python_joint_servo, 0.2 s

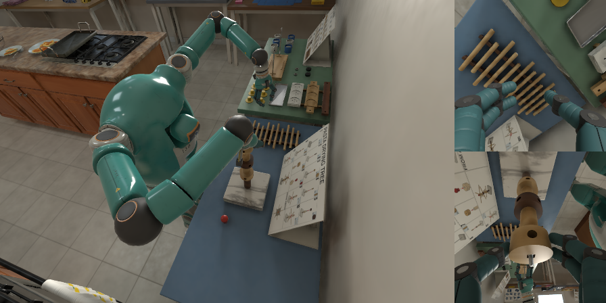R joints 98 62 -68 109 120 -68 -123, 400 -37 327, -10 51 -85, -99 -16 2, 50, tips 0 -33 145, 12 33 146, -12 34 146. L joints 81 102 -81 121 -88 65 83, 392 397 190, 17 -1 -99, 71 70 12, 38, tips 0 28 146, 12 -27 147, -12 -27 147. Torso joints 478. Base. Camera 549 -512 902, -27 58 -77, 95 31 -10
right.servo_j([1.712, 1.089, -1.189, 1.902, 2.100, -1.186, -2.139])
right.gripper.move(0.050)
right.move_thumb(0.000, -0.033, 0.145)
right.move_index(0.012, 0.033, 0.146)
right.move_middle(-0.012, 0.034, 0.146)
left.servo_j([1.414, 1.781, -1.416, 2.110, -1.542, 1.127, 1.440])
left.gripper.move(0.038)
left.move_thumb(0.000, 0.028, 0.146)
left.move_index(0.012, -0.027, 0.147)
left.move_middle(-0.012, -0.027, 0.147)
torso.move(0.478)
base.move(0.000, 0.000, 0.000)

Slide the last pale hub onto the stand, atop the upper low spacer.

right.servo_j([1.712, 1.088, -1.189, 1.899, 2.100, -1.188, -2.141])
right.gripper.move(0.035)
right.move_thumb(0.000, -0.030, 0.145)
right.move_index(0.012, 0.031, 0.146)
right.move_middle(-0.012, 0.031, 0.146)
left.move_thumb(0.000, 0.028, 0.145)
left.move_middle(-0.012, -0.027, 0.146)
